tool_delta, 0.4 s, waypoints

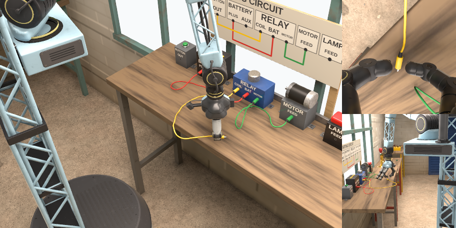R 91 1076 1111, 3 100 1, 3 -1 100, 20, tips 0 -23 158, 30 124 157, 0 20 160, -30 122 160. Base. Camera 1114, -5 66 75, 100 7 0

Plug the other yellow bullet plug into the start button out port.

R508502533500500496489t500505497i500499502m500492496r500503497 B500500500
